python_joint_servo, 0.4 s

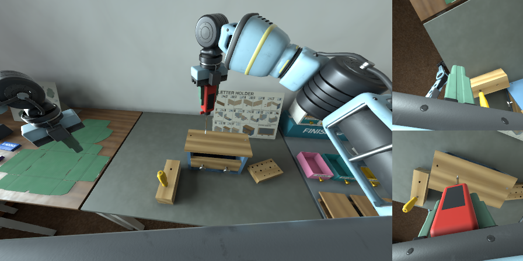R joints 113 12 -83 64 95 -103 31, 552 -70 1160, 0 0 -100, 37 -93 0, 42. L joints 129 68 -113 111 -81 88 -96, 414 376 1076, -1 0 -100, 69 -72 -1, 0. Torso joints 496. Base. Head -3 45. Camera 124 -4 1423, 71 -4 -70, -5 -100 0
right.servo_j([1.966, 0.207, -1.440, 1.116, 1.650, -1.796, 0.548])
right.gripper.move(0.042)
left.servo_j([2.249, 1.194, -1.981, 1.932, -1.411, 1.536, -1.677])
left.gripper.move(0.000)
torso.move(0.496)
base.move(0.000, 0.000, 0.000)
head.move(-0.052, 0.778)

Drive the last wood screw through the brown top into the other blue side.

right.servo_j([1.960, 0.008, -1.453, 0.870, 1.619, -1.764, 0.531])
right.gripper.move(0.032)
left.servo_j([2.248, 1.195, -1.981, 1.932, -1.411, 1.534, -1.678])
